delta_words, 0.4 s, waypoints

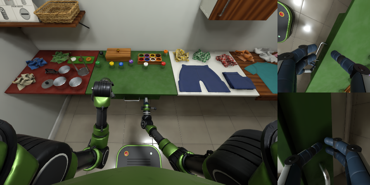R 65 846 463, 0 41 91, 0 91 -41, 4, tips 0 -11 145, 12 10 146, -12 10 147. L -191 613 391, 0 98 21, -31 -19 93, 30, tips 0 24 146, 12 -23 147, -12 -23 146. Base. Head 0 57. Camera 1565, 0 84 54, 100 0 0

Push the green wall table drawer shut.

R away 6 tipaway 0 open 4t500497502i500500500m500500500 L right 0 open 1t500501500i500500500m500500500 B500500500
